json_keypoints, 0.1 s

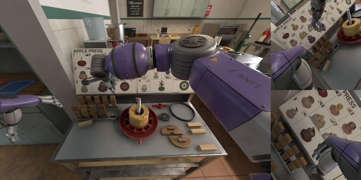R 579 23 185, 2 -24 -97, 99 13 -1, 22, tips 15 28 125, 24 65 125, 7 66 126, -10 40 66. L 392 274 230, 0 0 -100, -87 49 0, 96, tips 15 24 116, 21 -118 116, 4 -118 118, -13 -119 114. Base. Head -12 38. Camera 137 -17 517, 77 -16 -61, -21 -98 0
{"right": {"points": [576.5, 52.3, 301.5, 558.1, 20.4, 185.3, 600.1, 25.9, 184.9], "thumb": [15.3, 28.1, 124.7], "index": [23.5, 65.1, 125.4], "middle": [6.5, 65.7, 125.8], "ring": [-10.0, 40.3, 65.7]}, "left": {"points": [392.9, 273.9, 349.7, 342.0, 302.8, 229.9, 442.9, 245.5, 229.4], "thumb": [15.4, 24.1, 115.9], "index": [20.9, -118.0, 116.5], "middle": [4.0, -118.1, 117.7], "ring": [-12.6, -119.2, 114.5]}, "base": [0.0, 0.0, 0.000], "head": [-0.210, 0.662]}

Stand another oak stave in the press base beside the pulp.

{"right": {"points": [587.8, 66.2, 272.9, 562.2, 39.3, 156.9, 603.7, 32.5, 156.9], "thumb": [15.4, 27.9, 124.7], "index": [23.5, 65.9, 125.4], "ring": [-10.0, 40.2, 65.0]}, "left": {"points": [392.8, 273.6, 349.8, 342.1, 302.4, 230.0, 442.9, 245.0, 229.6], "thumb": [14.7, 24.3, 116.3], "index": [21.0, -117.8, 116.5], "middle": [3.3, -118.2, 117.5], "ring": [-12.9, -119.4, 114.5]}, "base": [-0.1, -0.1, 0.000], "head": [-0.208, 0.663]}
